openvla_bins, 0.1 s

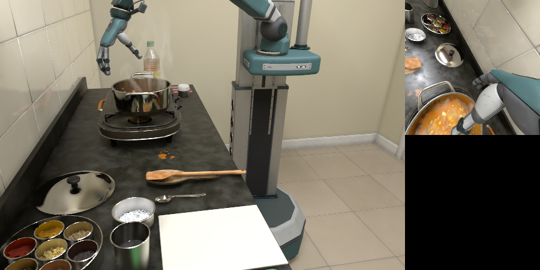R -258 -232 1040, 27 79 55, -79 51 -33, 96, tips 15 -12 123, 21 106 124, 4 106 126. Base. Camera 1343, 0 -91 -41

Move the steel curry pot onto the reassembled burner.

128 128 128 128 128 128 255 128 128 128 128 128 128 128 128 128 133 128 128
